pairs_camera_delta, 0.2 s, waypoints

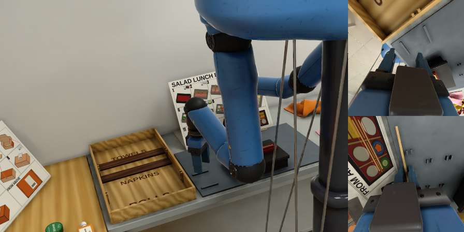R 322 70 1832, 12 89 43, 31 38 -87, 16. L 100 173 1500, 12 90 43, 44 -44 78, 60. Base. Camera 1762, -12 -89 -43

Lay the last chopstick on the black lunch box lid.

R: position x=+1 y=+0 z=+0 grip=-16 | L: position x=+0 y=+0 z=+0 rotation rx=+0.0 ry=+0.0 rz=+0.1 | base forward=+0 left=+0 turn_left=+0.0
